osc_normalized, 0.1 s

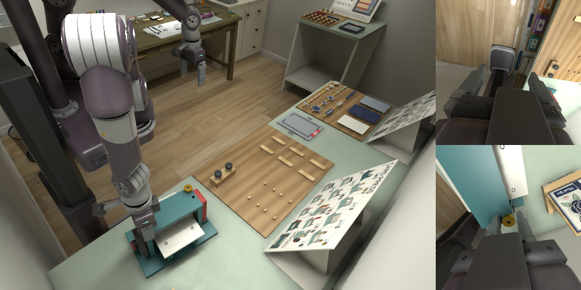R -60 -395 1007, 0 -1 -100, -27 -96 1, 37. L 412 -42 1148, 0 0 -100, 0 -100 0, 94. Base. Camera -198 -769 1679, 53 49 -69, 71 -70 5

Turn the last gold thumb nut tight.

[0.003, 0.000, -0.002, 0.000, 0.000, -0.088, 0.98, 0.000, 0.000, 0.000, 0.000, 0.000, 0.000, -1.00, 0.000, 0.000, 0.000]
